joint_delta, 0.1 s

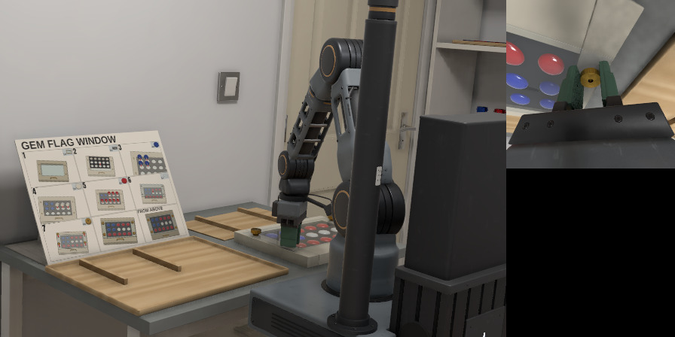R joints 22 20 127 0 34 127, 391 -131 49, 0 0 -100, -52 86 0, 25. Torso joints 471. Base. Camera -876 1197 561, 72 -67 -18, -67 -74 7

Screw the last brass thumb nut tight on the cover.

R500500500500500525515 B500500500
